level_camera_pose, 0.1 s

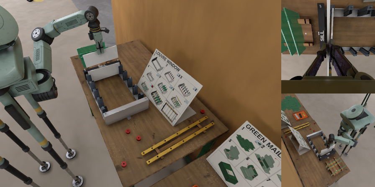R -273 634 1005, 3 100 1, 47 0 -88, 6. Base. Camera 871, 0 72 69, 100 0 0
R432658501503600501547500412006 B500500500

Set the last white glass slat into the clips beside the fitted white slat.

R439659488504600501546500411000
